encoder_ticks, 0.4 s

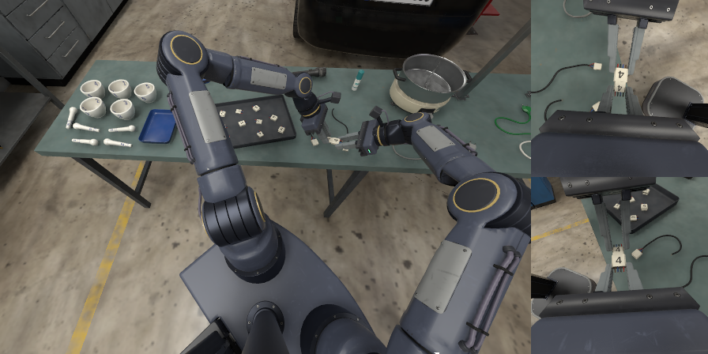R joints -24 75 3 51 30 64 77, 519 216 114, -30 68 -67, 90 43 2, 24. L joints 63 43 58 102 -29 41 -64, 495 264 120, 29 -51 -81, -89 -46 -3, 22. Torso joints 542. Camera 17 51 717, 31 35 -88, 75 -67 0
1778,2906,2087,2625,2384,2776,2920,24,2764,2537,2703,3209,1717,2515,1318,22,542

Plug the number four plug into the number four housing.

1774,2907,2091,2630,2388,2771,2920,1,2759,2539,2702,3214,1721,2505,1321,0,542
